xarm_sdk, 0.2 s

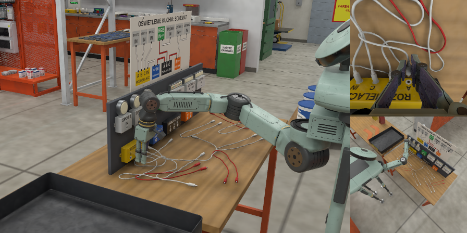R 843 48 57, 12 -1 -99, -1 100 -1, 11. Base. Camera 118 1287 729, 40 -86 -32, -90 -44 3
arm.set_servo_cartesian([842.7, 47.9, 56.5, -179.6, 7.1, -179.5])
arm.set_gripper_position(77)
base.move(0.0, 0.0, 0.0)

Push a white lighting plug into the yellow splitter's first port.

arm.set_servo_cartesian([856.1, 48.2, 58.3, -180.1, 7.8, -179.3])
arm.set_gripper_position(0)
